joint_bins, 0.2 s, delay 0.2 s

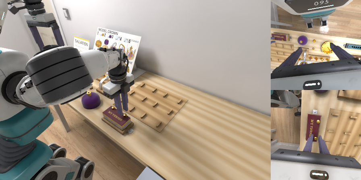R joints 28 126 -35 133 113 -68 125, 256 -424 82, 0 1 -100, 96 -27 0, 24. L joints 133 6 -85 88 -47 98 -92, 302 -41 297, 0 0 -100, 0 100 0, 128. Torso joints 303. Base. Camera -169 -718 580, 71 37 -60, 42 -90 -6

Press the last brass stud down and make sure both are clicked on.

126 126 126 128 124 131 129 47 128 128 128 128 128 128 128 255 128 128 128 128
